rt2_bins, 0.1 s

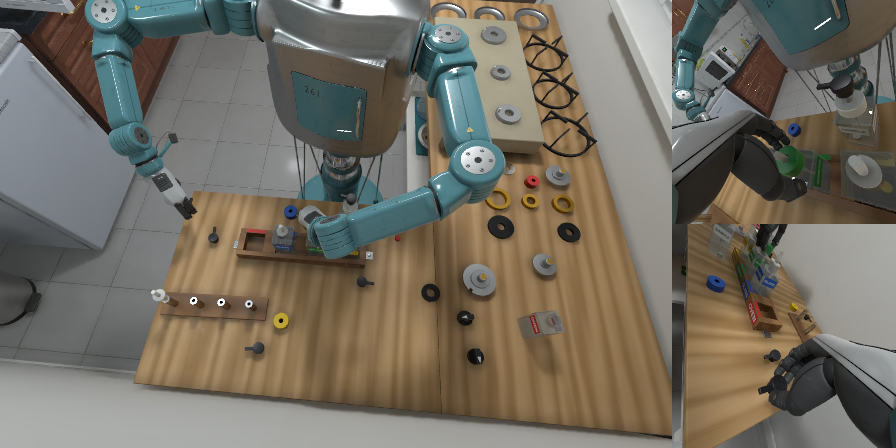R 475 -302 74, 0 0 -100, 59 81 0, 19, tips 14 31 124, 23 65 125, 6 64 125. L 452 82 133, 0 2 -100, 55 84 2, 55, tips 15 -12 124, 24 -82 126, 6 -81 125. Base. Camera 750 233 893, -40 -14 -90, -33 94 1

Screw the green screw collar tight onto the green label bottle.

0 128 128 128 128 128 128 244 128 128 128 128 128 128 128 128 128 127 128 128 127 128 169 109 128 128 128 128 128 128 128 128 128 128 128 128
